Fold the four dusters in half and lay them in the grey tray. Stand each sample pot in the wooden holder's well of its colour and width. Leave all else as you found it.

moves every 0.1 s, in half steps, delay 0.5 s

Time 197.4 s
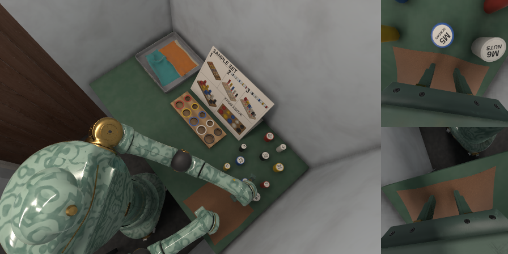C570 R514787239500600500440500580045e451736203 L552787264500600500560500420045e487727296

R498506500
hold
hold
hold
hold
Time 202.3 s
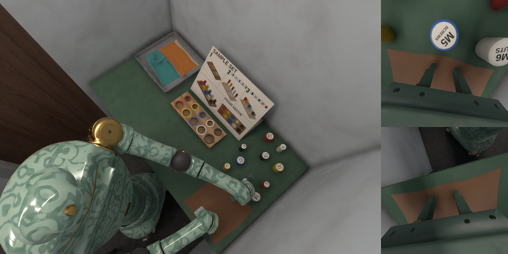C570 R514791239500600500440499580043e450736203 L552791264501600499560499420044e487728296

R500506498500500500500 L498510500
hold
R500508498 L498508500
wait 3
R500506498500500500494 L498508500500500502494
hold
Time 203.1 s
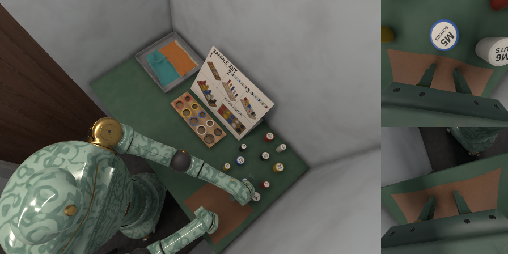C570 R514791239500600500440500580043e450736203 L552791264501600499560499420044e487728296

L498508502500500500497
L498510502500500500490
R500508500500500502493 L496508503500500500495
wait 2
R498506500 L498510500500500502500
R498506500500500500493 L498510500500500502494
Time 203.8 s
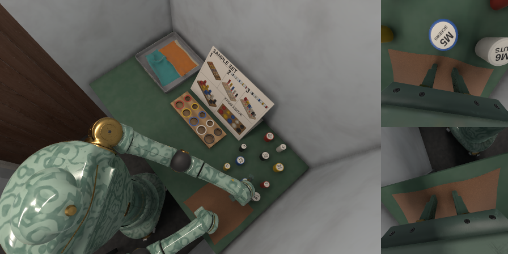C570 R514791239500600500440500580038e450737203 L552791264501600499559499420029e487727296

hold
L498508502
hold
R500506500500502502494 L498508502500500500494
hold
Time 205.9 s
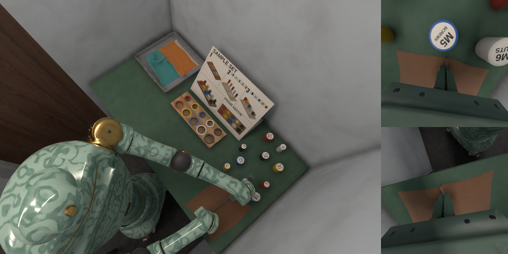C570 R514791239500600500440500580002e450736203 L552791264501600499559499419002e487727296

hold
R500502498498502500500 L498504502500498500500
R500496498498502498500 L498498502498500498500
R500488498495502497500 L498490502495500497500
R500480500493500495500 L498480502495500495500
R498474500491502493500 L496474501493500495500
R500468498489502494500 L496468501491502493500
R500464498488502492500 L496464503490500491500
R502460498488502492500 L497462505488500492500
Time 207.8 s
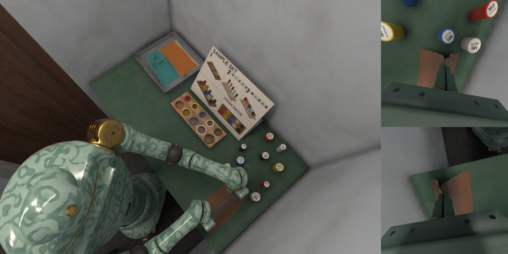C570 R515770237519596478439529574002e449737205 L550771266519596478561471427002e477742308

R504468499487484486500 L489470510488484488500
R506470497489480486500 L488470512487480486500
R508472497489478486500 L484470515489478484500
R508472501489478486500 L483472517491478483500
R510472500489478486500 L481474519491478485500
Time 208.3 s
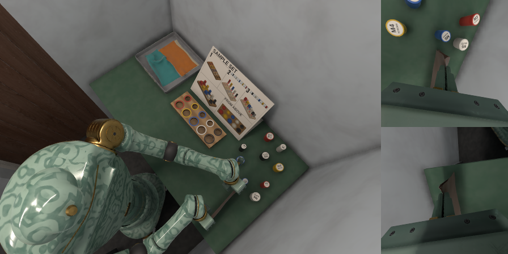C570 R516759236533589468437545563002e449737206 L548760269533589469563455437002e473746312

R512474500489478486500 L479474522489480486500
R512476500492480487500 L479476520489480486500
R510478500492482487500 L479480520492482487500
R508482501492484489500 L481484517494484489500
R508488499494486491500 L484486515494488491500
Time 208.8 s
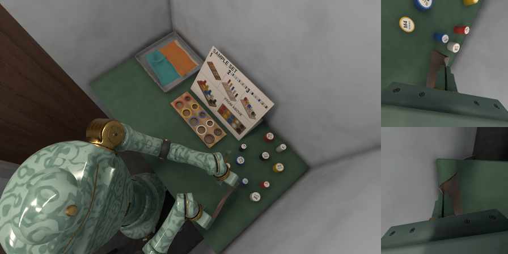C570 R518752236549581468434559547002e451736199 L544753273549581469567442454002e465752315

R506490499497490494500 L488490510495490495500
R504494499497494496500 L491494508497492496500
R502496500498496498500
R500498500
hold
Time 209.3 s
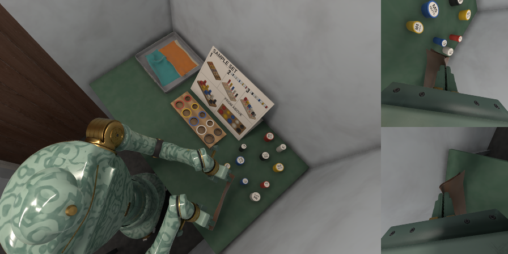C570 R520747236562573471434569531002e453732192 L539748278563573471566431469002e456757317

hold
hold
hold
B500502505
B500507513
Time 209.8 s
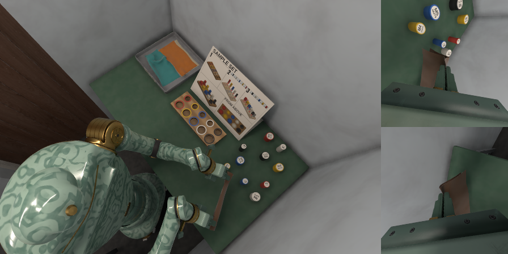C570 R521746236564571472435570528002e454731190 L538747279565571473566430472002e455757317

B500512523
B501516533
B501520542
B500524549
B500528557
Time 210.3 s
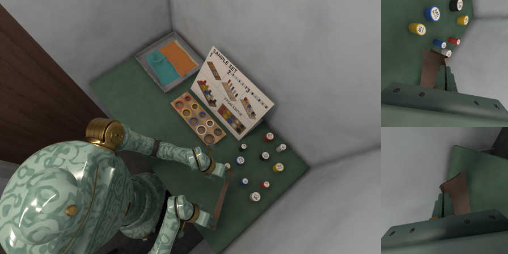C570 R522746241565571474434570527002e455732192 L538747284565571475566430474002e454757319

B500532564
B500535570
B499537574
B499538578
B499540580
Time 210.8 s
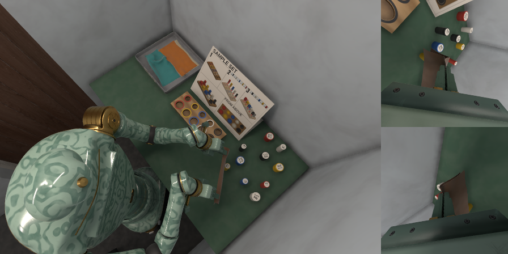C570 R526746277569571486430570515002e468732215 L534747322569571487570430486002e446757340

B499541582
B499541582
B499540581
B499539579
B499537576
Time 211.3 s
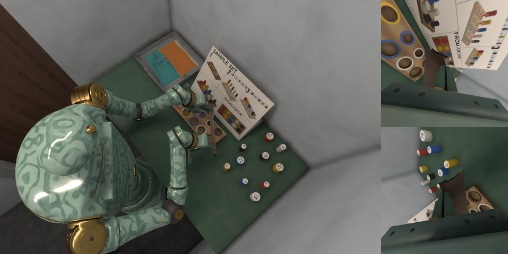C570 R521746328570571504429570496002e481731257 L517747374570571504571430504002e425757371

B500535572
B500533566
B500530559
L498498499 B500526552
B500522545
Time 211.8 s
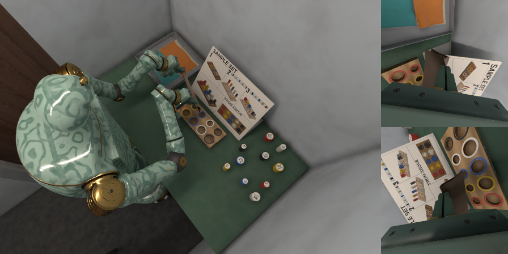C570 R495746389565571526434570474002e481732304 L477747431565571526566430527002e394757397

B500517536
B500513526
B500508516
B500504507
hold
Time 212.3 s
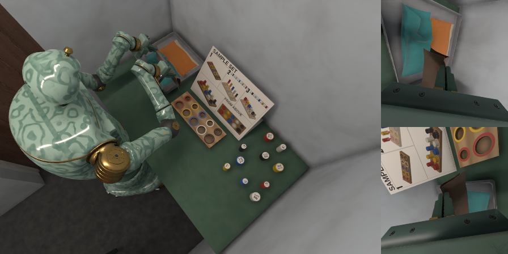C570 R470746421559571538440570461002e473732337 L444747458559571539559430540002e368757409

hold
hold
hold
hold
hold
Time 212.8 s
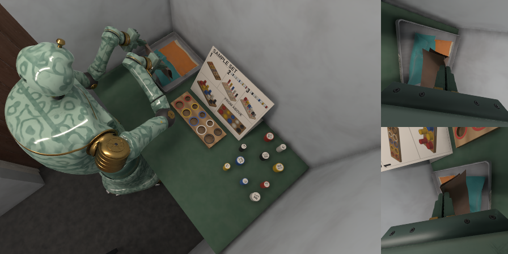C570 R464746427557571541442570459002e469732345 L436747463557571541558430542002e361757412

hold
hold
hold
hold
R501500502 L501498502
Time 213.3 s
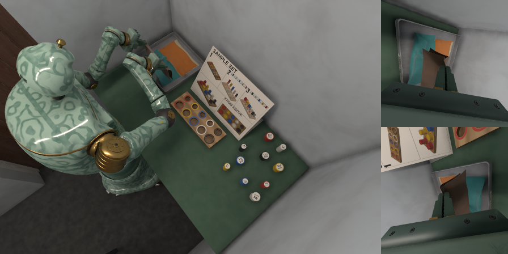C570 R464746426557571541442570459002e469732345 L437747463557571541558430542002e361757412

R504500505 L504498505
R508498506 L508500506
R511498509 L511500509
R512500511 L512498511
R513500512 L513500515
R516500515 L514500517
R517500517 L517500517
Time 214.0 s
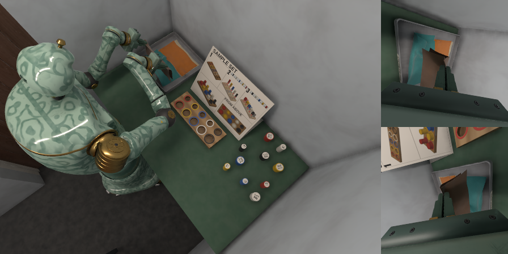C570 R466746428557571541442570459002e470731346 L438747464557571541558430542002e361757412

R518502518 L518500518
R518502518 L518502521
R518502518 L518502521
R520502517 L518502518502500499500
R520504517 L518502518
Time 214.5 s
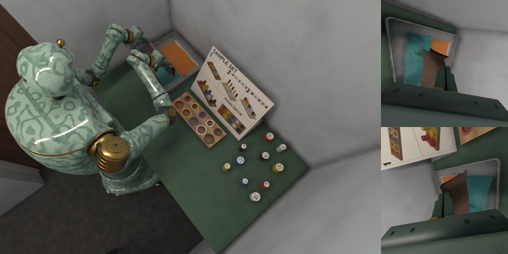C570 R469747431557571541442570459002e471727347 L442747468557571541558430542002e364755415

R520504517 L518502518
R518502518502500499500 L517502520
R517502517 L516504518
R517504517 L517504517
R519504516 L517504517
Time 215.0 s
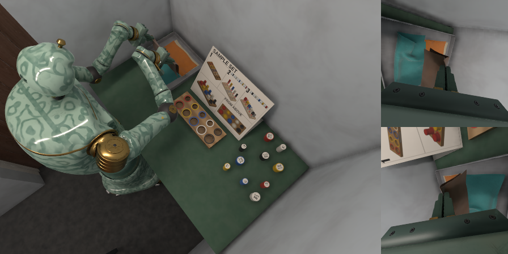C570 R475748437557571541442570458002e472724349 L447748473557571541557430542002e367753418

R519506516 L517506517
R519508516 L516506518
R519510516 L517508520
R520512517 L520512520500500500500
R521514519 L520514520
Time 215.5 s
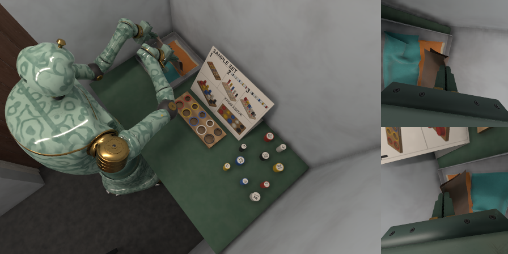C570 R480749442557571541442571459002e472720351 L453750479557571541557430542002e370750421

R521518519498500501500 L518516518
R519518516 L516516518500500500500
R516518513 L513518515498500501500
R511518509 L509518511
R507516505498500501500 L505516506
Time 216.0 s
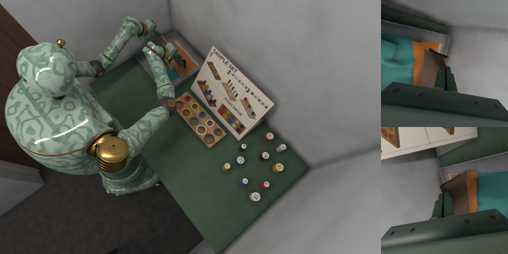C570 R485752447557571541442570459002e471718353 L458753484557571541558430542002e373747424

R499516498 L497514500500500503500
R491514492497500503500 L489514493498500504500
R481514484497500503500 L481514487498500504500
R476512481497500505500e508510491 L474514482497500503500e479514494
R475514480 L473512481495500504500e476514494
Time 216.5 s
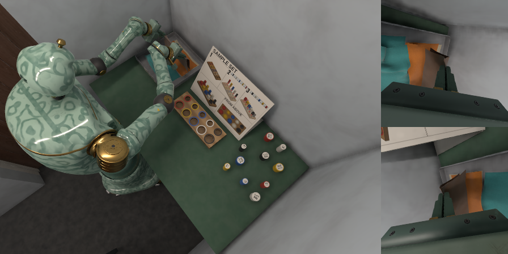C570 R489757451557572540442570458002e468716356 L461758487557572540558430542002e375745425

R475514480495500504500 L473512481497500505500
R476514481495500504500 L474514482497498505500
R479512481495500504500 L476514481497498505500
R479514481495500504500 L477514483497500505500
R480514483497502505500 L477512483497500505500
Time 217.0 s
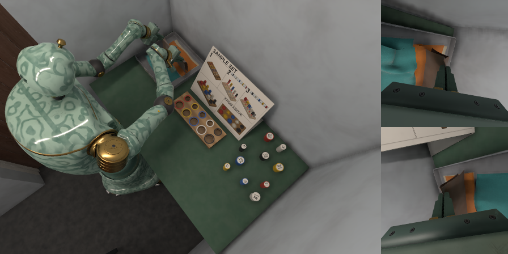C570 R483761447554575539439567456002e469719354 L456762483554575538561434544002e372748424

R479512484497502505500 L476512484
R479514484495500504500 L476514484497500505500
R479514484497500503500 L477514485497500505500
R480514483497500505500 L479514484495500504500
R480514483497500505500 L479514484497500505500
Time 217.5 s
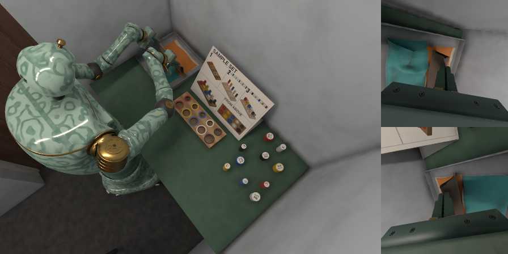C570 R477765442551578536436562454002e469723352 L450766479551578537563438546002e368751421

R481514484494500505500 L479516484495500507500
R479516484494500505500 L479516484495498507500
R479518484495500507500 L478516487495498507500
R481518484495500507500 L480518486495500507500
R481516484494500508500 L480518486494500508500e487504498
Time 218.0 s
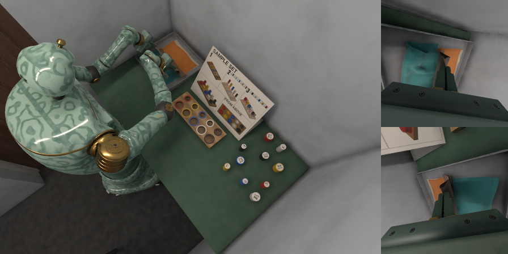C570 R472768439547581534434559453002e468726350 L445769475548581534566441547002e364754418

R480518486494500508500 L480518486494500508500
R480518486495500507500 L478518487495500510500
R480518486495502507500 L480518486497500508500
R481518484494500508500 L480518486495500507500
R481518484494500508500 L480518486494500508500
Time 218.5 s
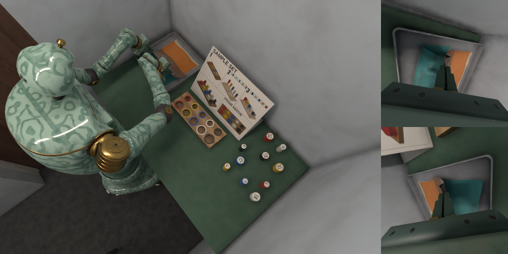C570 R467773435542585530431552450002e467730349 L440774471543585530569448550002e362755416

R483518486494500508500e500504497 L481518487494500508500
R484518487495500507500e499502498 L484516487495500507500
R488514489497500505500 L487514490495500507500
R489512491497500505500 L488512492497500505500
R491510492495500504500 L489510493497498505500
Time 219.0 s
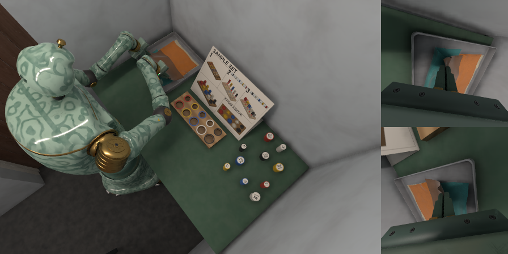C570 R462778431536589526427545448002e465732347 L435779468537589526573455552002e360757414

R492508494497500503500 L492508494
R493504495497500503500 L495504497500500503500
R497502497 L497502497
L499500498498500501500
hold
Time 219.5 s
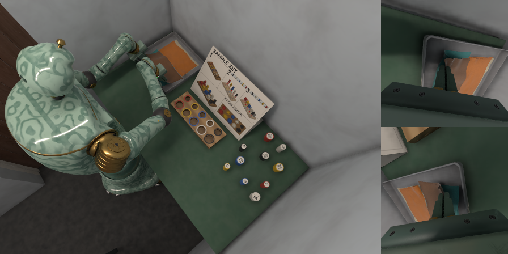C570 R459782429531592523425539446002e464733347 L431783465532592523575461554002e359757412

hold
R500496497502500499510 L500496500500500500510
R500494497 L497494500
R499494498 L499492498
R497492500500502500507 L499492498502502499507
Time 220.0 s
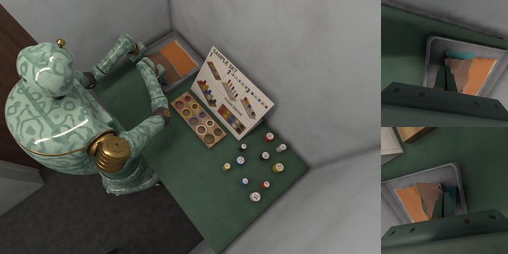C570 R458783428530593522425537445002e464734347 L431784465530593522575463554002e359757412

R497492500 L499492498
R499492498501500502500 L499494498
hold
hold
hold
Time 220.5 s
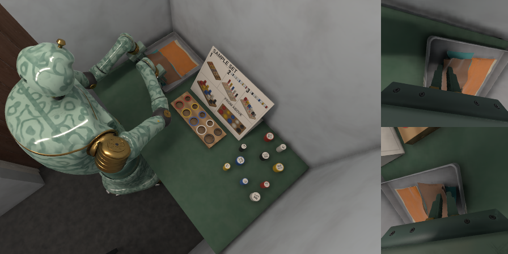C570 R458782428531592522425538446019e464734347 L430782465531593522575462554019e359757412

R496490498499500498505 L496488498500500500505
R493478498500500497514 L492476497502500499514
R493466498502500496500 L493466495503498497500
R496462495503500495504 L495462494502498496504
R500458494503500495500 L500458494503500495500
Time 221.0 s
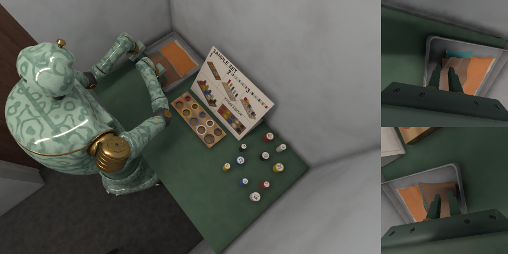C570 R458781428530593522425538446019e465734346 L430782465531593522575462554019e359757412

R506458495503500495505 L506458495503500495505e508498503
R511458498503500495500 L513458494505500493500
R516460497503500495500 L519460494505500493500
R517466496503500495500 L519466494
R516474497502500496500 L516474497503500497500
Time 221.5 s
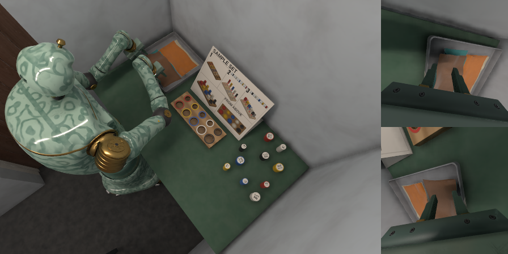C570 R457772427534591524426542447042e465733347 L429772463534591524574458553042e360758411

R509486498 L509486498
R503494500502500499503 L503494500502500499503
hold
hold
R499500498
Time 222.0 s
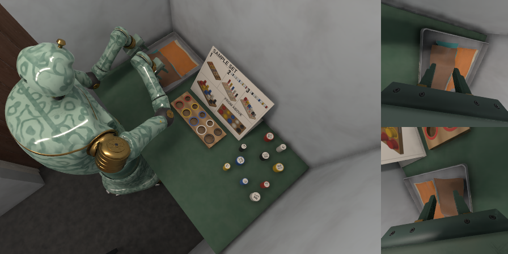C570 R461763426538589527428546448042e468731346 L433764462538589527572454552042e365757412

hold
hold
hold
B501496499
B502485496
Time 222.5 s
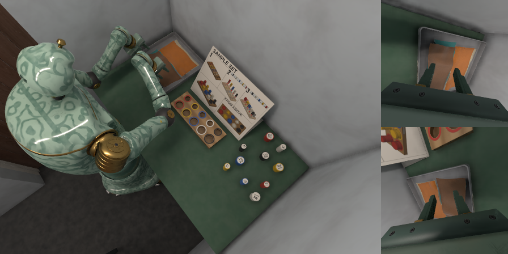C570 R461763426538588527428547448045e468731346 L434763462538588528572453551045e365756412

B504469493
B507456490
B508448488
B508448488
B507454490
B505466492
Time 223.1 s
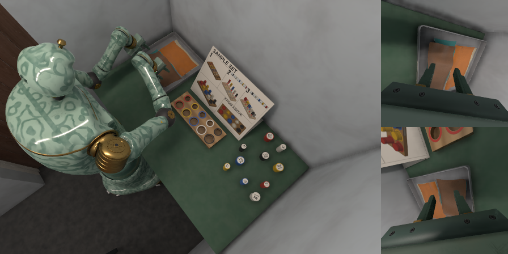C570 R464763424539588527428547449045e474731341 L437764460539588527572453551045e371756408

L496500501 B502481496
hold
hold
hold
hold
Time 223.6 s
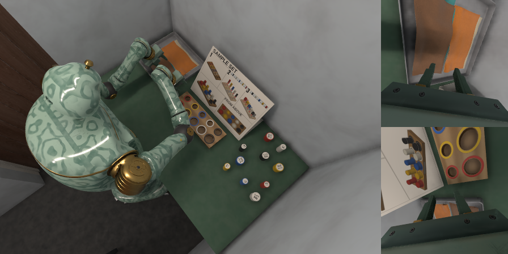C570 R491763402539588526426547452045e494731322 L465763439539588526574453548045e394756393

hold
hold
hold
hold
hold
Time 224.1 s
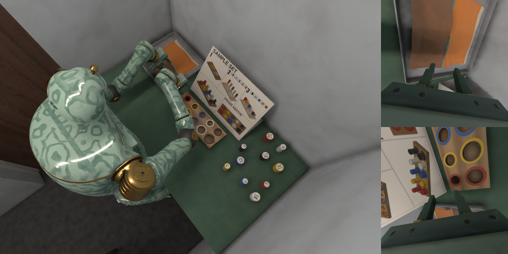C570 R491763401540588525426547452045e495731321 L466763439539588526574453548045e395757391

E496501
E478501
E449500
E421500
E409500
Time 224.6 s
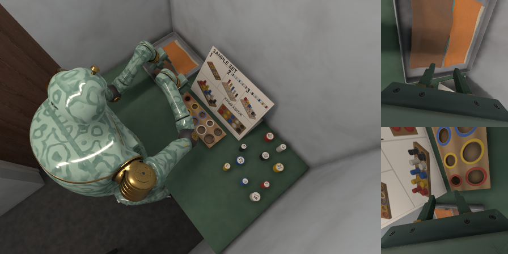C570 R491763401540588525426547452045e495731321 L466763439539588526574453548045e395757391

E420500
E448500
hold
hold
hold
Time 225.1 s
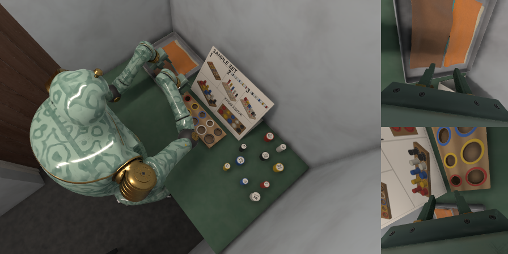C570 R491763401540588525426547452045e495731321 L466763439539588526574453548045e395757391

hold
hold
hold
R503498493498498499500 L498498499
R506498483496494499500 L496498499
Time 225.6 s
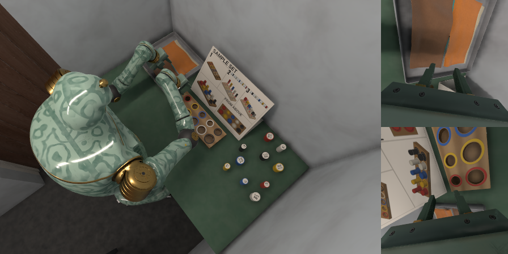C570 R491763401540588525426547452045e495731321 L466763439539588526574453548045e395757391

R511500476497492497500 L494498498
R514500469495490496500 L493498497
R517500461493488495500 L490498498500498500500
R521500455491484495503 L489498500
R526500448489482494500 L487498500500498500500
R528498442488480491500 L486498497
R530498437488480491500 L484496496501498498500
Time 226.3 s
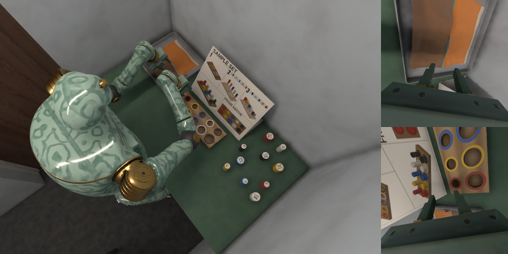C570 R493763398540588525429547448045e498733317 L465763438539588526574453548045e394757391

R531500435486478491500 L484496498
R531500435486478491500 L484496498500498500500
R531500435486478493503 L485498499500498500500
R533498433488478493500 L485498499
R533498435488478491503 L483496500500498500500
